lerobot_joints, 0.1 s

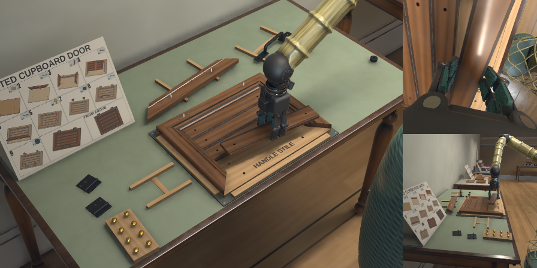R joints 130 36 35 125 -76 -51 0, 593 -174 92, 0 -1 -100, -93 37 0, 56. Torso joints 607. Base. Camera -39 1002 1361, 43 -56 -70, -79 -62 1
{"j1.pos": 129.7, "j2.pos": 35.8, "j3.pos": 34.9, "j4.pos": 125.0, "j5.pos": -76.1, "j6.pos": -50.7, "j7.pos": 0.0, "grip.pos": 50, "t1.pos": 607.3, "forward.pos": 0.0, "left.pos": 0.0, "turn_left.pos": 0.0}

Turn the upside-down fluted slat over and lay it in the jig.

{"j1.pos": 128.1, "j2.pos": 34.0, "j3.pos": 35.6, "j4.pos": 125.5, "j5.pos": -78.0, "j6.pos": -49.1, "j7.pos": -3.2, "grip.pos": 39, "t1.pos": 607.4, "forward.pos": 0.0, "left.pos": 0.0, "turn_left.pos": 0.0}
